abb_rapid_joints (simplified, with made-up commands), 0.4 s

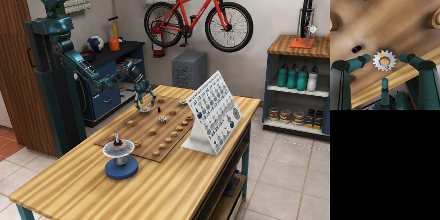R joints -13 44 83 15 -90 162, 616 154 67, 0 0 -100, -80 -60 0, 78, tips 0 -47 152, 41 23 152, -41 23 153. Torso joints 590. Base. Camera 1872 -950 849, -63 64 -45, 73 68 -7
MoveAbsJ [-13.2,44.4,83.4,14.8,-90.2,161.7], v10, fine, tool0;
g_MoveTo 77.5;
Set_thumb [0.0,-47.5,152.5];
Set_index [40.5,23.4,152.4];
Set_middle [-40.6,23.4,152.5];
Set_torso [589.7];
Set_base [0.0,0.0,0.0];

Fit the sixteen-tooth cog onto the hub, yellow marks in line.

MoveAbsJ [-13.4,41.9,81.7,13.8,-85.8,162.1], v80, fine, tool0;
g_MoveTo 78.1;
Set_thumb [0.0,-47.6,152.5];
Set_index [40.9,23.5,152.4];
Set_middle [-40.9,23.6,152.6];
